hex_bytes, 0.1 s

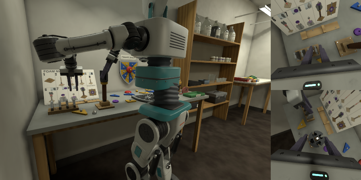R -232 99 930, -43 90 -1, -2 0 100, 78. L -429 190 867, -14 92 36, 93 0 36, 29. Base. Camera 1100, 1 21 98, 100 -3 0

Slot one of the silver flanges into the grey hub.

8028087B780080080064E7E27F680D7FF7D97E2C5E800800800
